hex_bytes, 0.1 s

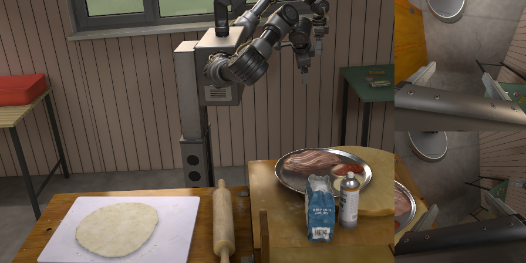R 357 544 1632, 16 83 53, 1 -54 84, 110. L 550 627 2164, 0 100 0, 20 0 98, 110. Base. Camera 978, -4 43 90, 100 9 0

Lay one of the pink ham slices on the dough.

8977B579B7AB7937D0000800800800800800800000800800800
